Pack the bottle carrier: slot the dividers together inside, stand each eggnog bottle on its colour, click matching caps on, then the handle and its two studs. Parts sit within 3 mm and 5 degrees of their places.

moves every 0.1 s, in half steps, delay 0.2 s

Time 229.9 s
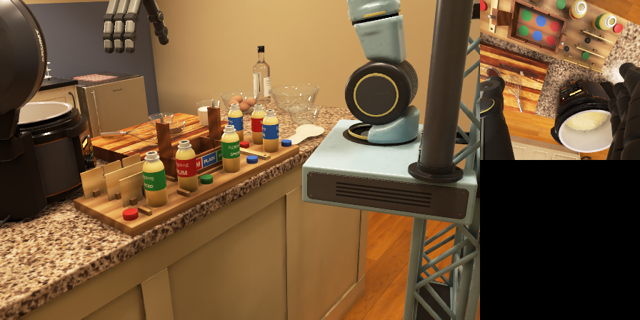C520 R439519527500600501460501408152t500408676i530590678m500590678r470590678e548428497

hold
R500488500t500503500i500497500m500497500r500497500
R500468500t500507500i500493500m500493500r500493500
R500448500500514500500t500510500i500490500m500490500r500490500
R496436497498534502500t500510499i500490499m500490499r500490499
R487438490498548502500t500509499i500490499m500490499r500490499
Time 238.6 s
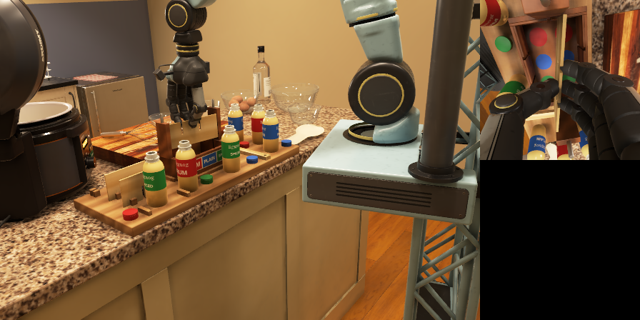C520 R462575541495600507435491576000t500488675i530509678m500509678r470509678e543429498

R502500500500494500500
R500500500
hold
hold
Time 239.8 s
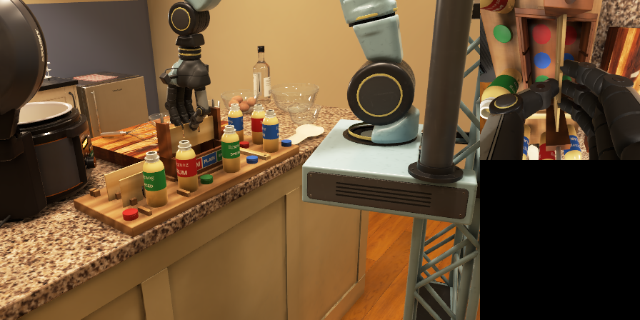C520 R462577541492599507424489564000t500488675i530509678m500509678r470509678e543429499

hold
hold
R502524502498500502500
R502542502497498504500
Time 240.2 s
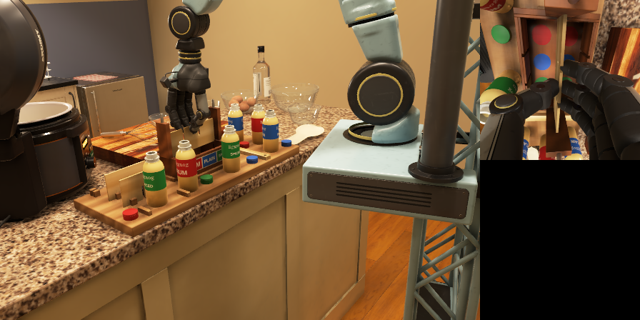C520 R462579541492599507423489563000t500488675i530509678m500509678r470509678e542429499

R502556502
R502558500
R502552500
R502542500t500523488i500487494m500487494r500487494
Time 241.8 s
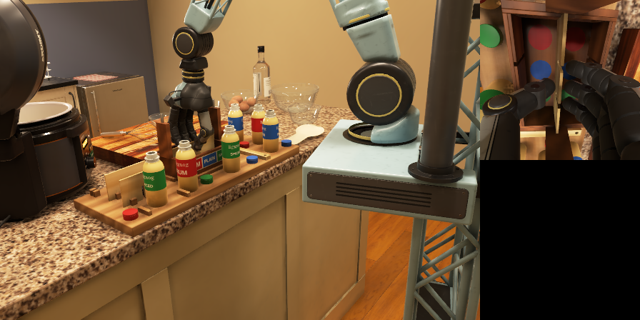C520 R462591541490599506423489563013t500480675i530516678m500516678r470516678e533433504

R500474500
R500450498
R496420497
R493402493
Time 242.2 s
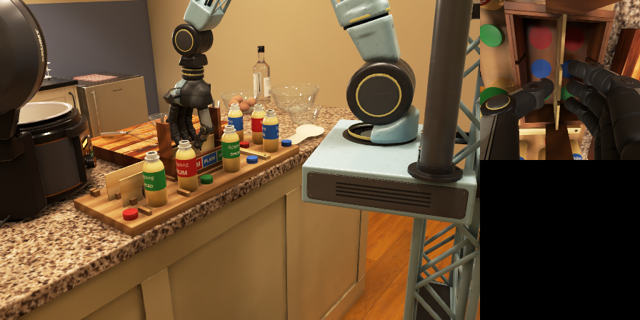C520 R462588541491599506423489563017t500479675i530519678m500519678r470519678e535432503

R479396480498500498500
R467404464
R448422447
R436440433500502498500
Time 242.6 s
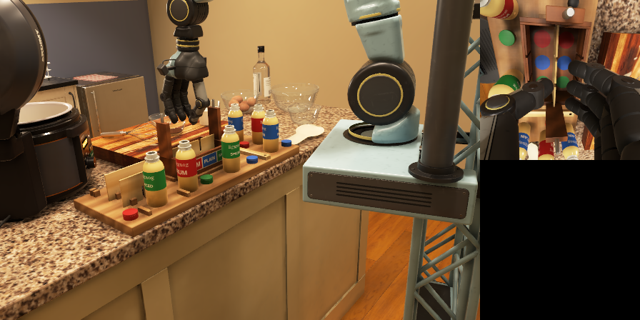C520 R460569538491599506423489563018t500478675i530520678m500520678r470520678e547428497

R427462423
R424480419
R424498419
R424512421498500500500
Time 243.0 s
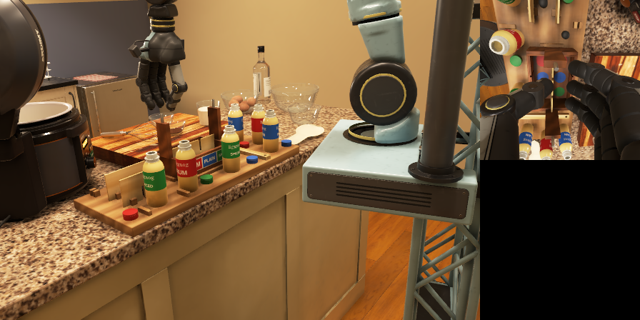C520 R447558524492599506424490564018t500478675i530520678m500520678r470520678e548427493

R429536426
R439560436
R459584453500502500500
R474594472
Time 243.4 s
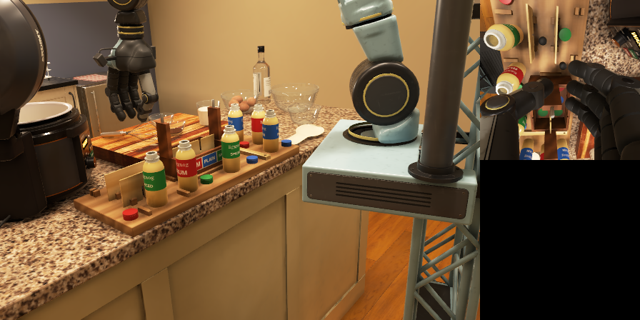C520 R432562508493600506424491564018t500478675i530520678m500520678r470520678e536431492

R490588488
R498568498
R502536502
R502512502
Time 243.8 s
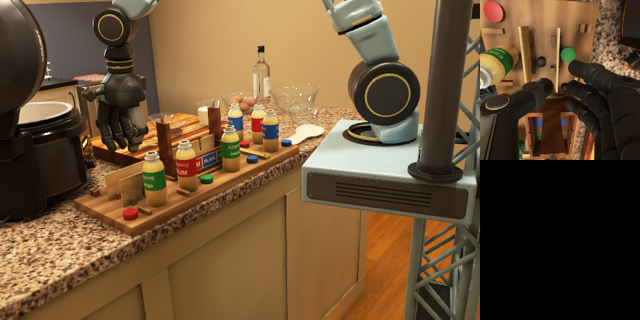C520 R427580503494600506424491564018t500478675i530520678m500520678r470520678e521437491

hold
R502500500
R500504500
R500518500
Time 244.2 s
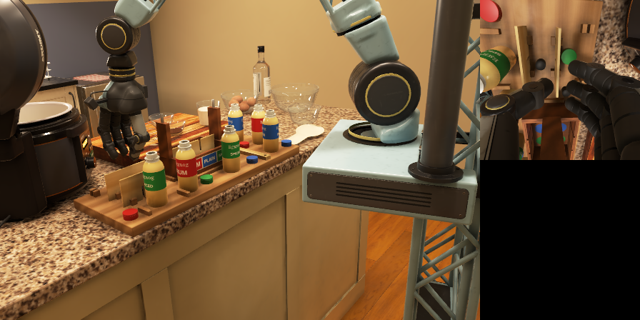C520 R427582503493600506424491564018t500478675i530520678m500520678r470520678e519438492

R502534500
R502546500
R500546500
R500530500
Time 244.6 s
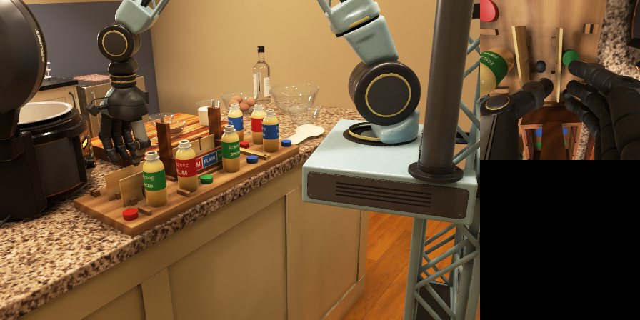C520 R427587503493600506424491564018t500478675i530520678m500520678r470520678e517439492

hold
R502500500500500500500
hold
Rt500501500i500498500m500498500r500499500
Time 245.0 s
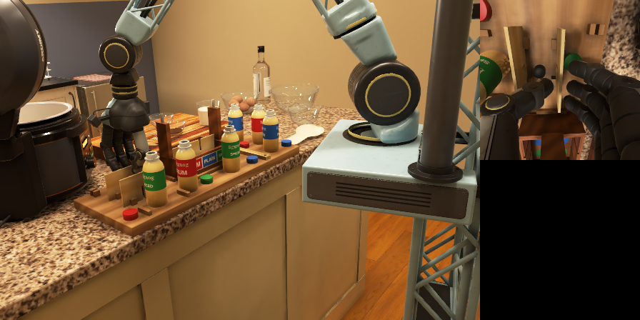C520 R427592503493600506424491564018t500478675i530520678m500520678r470520678e513441492

Rt500504500i500495500m500495500r500496500
R500500500
Rt500504500i500495500m500495500r500496500
Rt500504500i500495500m500495500r500496500
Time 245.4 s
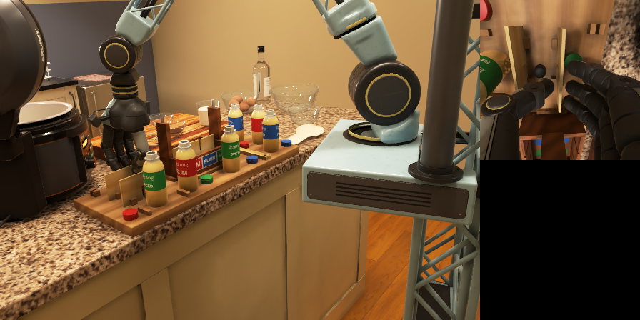C520 R428593503493600506424491564014t500480675i530517678m500517678r470518678e513441492

Rt500504500i500495500m500495500r500496500
Rt500504500i500495500m500495500r500496500
Rt500504500i500495500m500495500r500496500
Rt500499501i500496500r500496501
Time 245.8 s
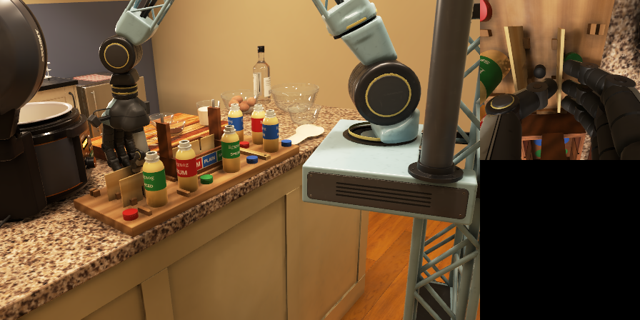C520 R427593503493600506424491564004t500485675i530511678m500511678r470513678e513441492

Rt500499500i500499499m500500499r500496500
Rt500505498i500496498m500496498r500498499
Rt500519492i500491496m500491496r500493496
Rt500529485i500485494m500485494r500487494
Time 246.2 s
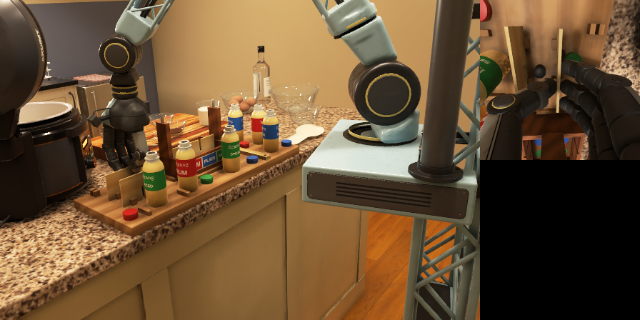C520 R427593503493600506424491564002t500484676i530509678m500509678r470509678e513441492

Rt500531482i500483492m500483492r500485492
Ri500482492r500484492
Rm500482492
R500496500r500485493
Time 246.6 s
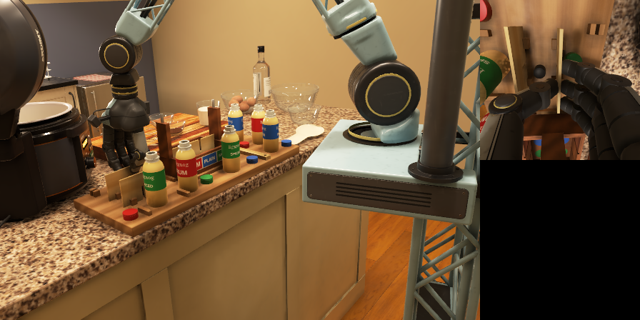C520 R427593503493600506424491564000t500488675i530508678m500508678r470509677e513441492

R500476500
R500450502500498500500
R502420502500484500500
R505402507500468500500
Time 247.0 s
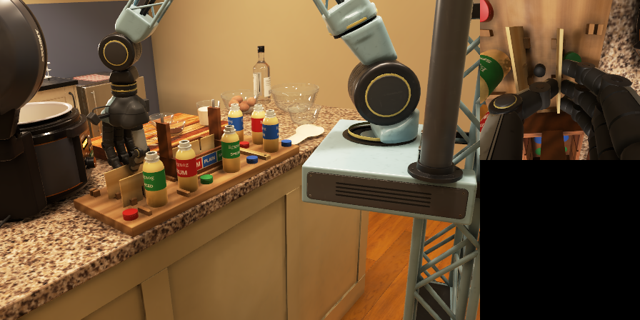C520 R427590503493600506424491564000t500488675i530508678m500508678r470509677e514441492

R512394514500452500500
R520396526500442500500
R528402537498438498500
R535408546498438498500
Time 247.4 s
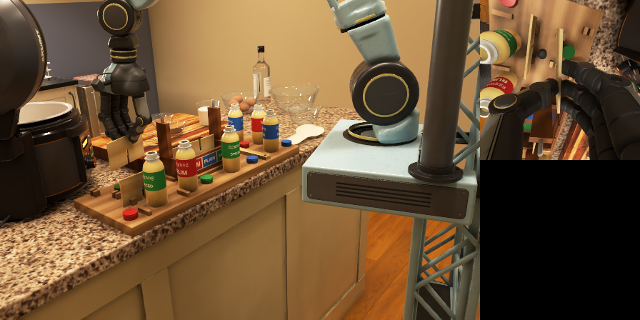C520 R429570505491600504410490543000t500488675i530508678m500508678r470509677e526434494

R542420555500440500500
R549430563500440500500
R554440567500440498500
R555448574500440498500
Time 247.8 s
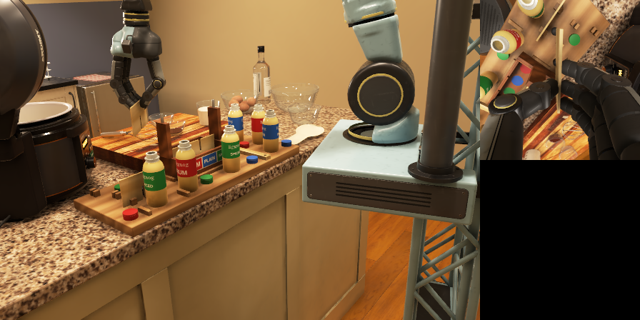C520 R437552515490600500400490501000t500488675i530508678m500508678r470509677e541429496

R557466576500440500500
R561488577500440500500
R550528565502440498500
R535570546502440498500
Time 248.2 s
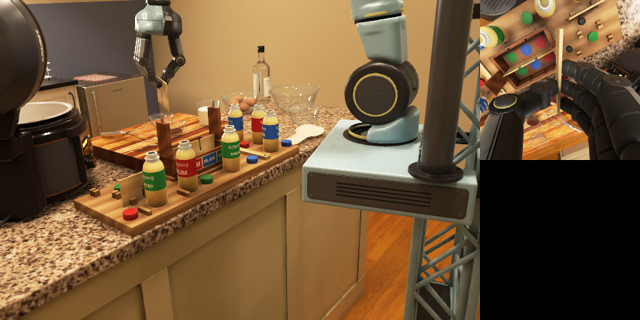C520 R448543529491600496409490459000t500488675i530508678m500508678r470509677e552427496

R518600525500452498500
R506606511500472500500
R502592502502488500500
R502574498502496500500
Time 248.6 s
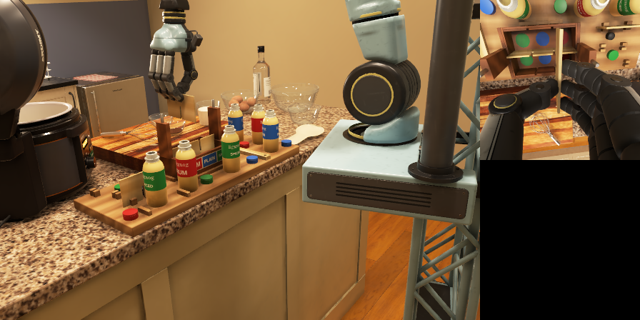C520 R455558538494600493430491429000t500488675i530508678m500508678r470509677e550428501

R500546498
hold
hold
hold
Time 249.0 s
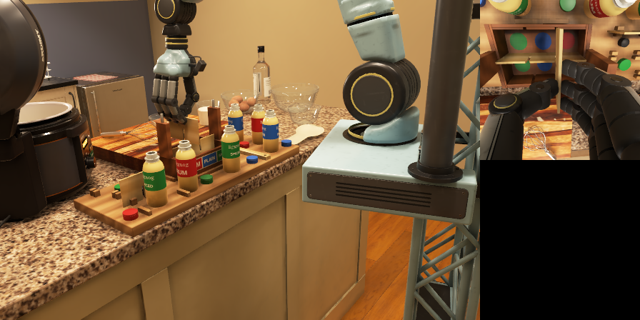C520 R455571538494600494432491427000t500488675i530508678m500508678r470509677e542430507

R498502500498496498500
R496506499496492497500
R496508499
R498508500
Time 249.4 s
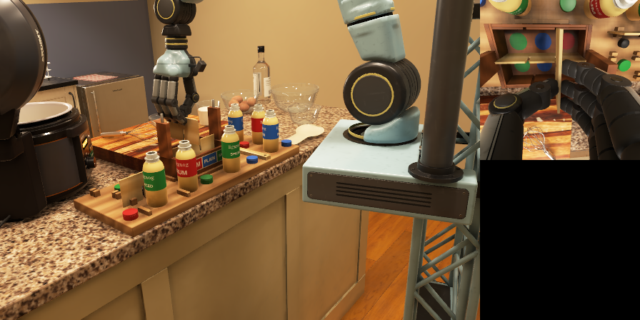C520 R455571538495600493434491426000t500488675i530508678m500508678r470509677e542431507

R500520500
R500532500
R502536500
R502526500
